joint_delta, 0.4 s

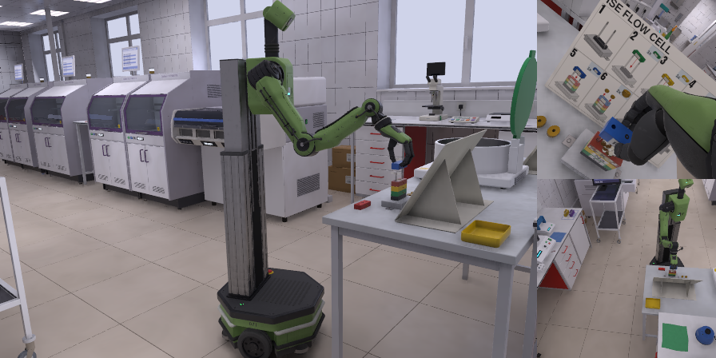R joints 31 10 94 -89 14, 621 -247 159, 0 0 -100, 96 -28 0, 23, tips 16 27 124, 21 65 125, 4 64 125, -13 63 122. Torso joints 745. Base. Camera 729 -1861 456, -35 91 -22, 94 35 -4

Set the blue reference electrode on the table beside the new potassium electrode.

R468568538467617485t499518495i500490498m500494498r500496499 B500500500
